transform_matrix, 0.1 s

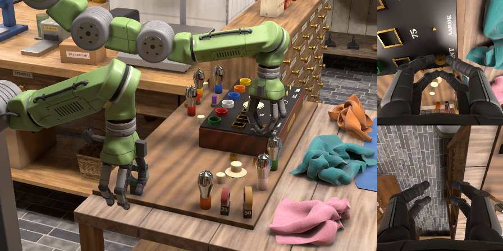R 503 -180 152, 0 0 -100, 0 100 0, 40, tips 18 -28 146, 18 28 146, -18 28 146, -18 -28 146. L 657 345 103, -1 -7 -100, 99 -16 0, 17, tips 18 16 146, 18 -16 146, -18 -7 146, -18 5 146. Base. Camera 1036 -1121 821, -34 84 -43, 93 38 0
right matrix: -1.000 0.000 -0.002 0.503 0.000 1.000 0.000 -0.180 0.002 0.000 -1.000 0.152; gripper: 0.040; thumb: 0.018 -0.028 0.146; index: 0.018 0.028 0.146; middle: -0.018 0.028 0.146; ring: -0.018 -0.028 0.146
left matrix: 0.160 0.987 -0.008 0.657 0.984 -0.160 -0.072 0.345 -0.072 0.004 -0.997 0.103; gripper: 0.017; thumb: 0.018 0.016 0.146; index: 0.018 -0.016 0.146; middle: -0.018 -0.007 0.146; ring: -0.018 0.005 0.146
base: 0.000 0.000 0.000

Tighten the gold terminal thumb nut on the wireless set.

right matrix: -1.000 0.000 -0.001 0.503 0.000 1.000 0.000 -0.180 0.001 0.000 -1.000 0.152; index: 0.018 0.028 0.147; middle: -0.018 0.028 0.147; ring: -0.018 -0.028 0.147
left matrix: 0.158 0.987 -0.006 0.658 0.985 -0.158 -0.071 0.345 -0.071 0.005 -0.997 0.103; gripper: 0.019; thumb: 0.018 0.018 0.146; index: 0.018 -0.017 0.146; middle: -0.018 -0.008 0.146; ring: -0.018 0.006 0.146
